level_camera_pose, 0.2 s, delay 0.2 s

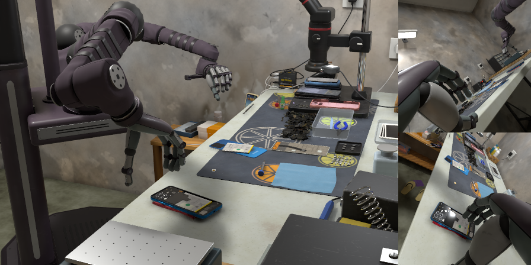R -119 450 1005, 0 100 1, 70 0 71, 93, tips 15 -12 139, 21 96 140, 4 96 141, -13 96 136, -27 99 121. L 56 510 1816, 19 57 -80, -13 82 56, 30, tips 15 -20 139, 21 -65 141, 4 -65 141, -13 -65 136, -27 -68 121. Camera 564, -1 34 94, 100 3 0
R470613501500600501570500571093t500500500i500500500m500500500r500500500l500500500 L514627704519557420487582556030t500500500i500500500m500500500r500500500l500500500

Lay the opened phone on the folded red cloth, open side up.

done
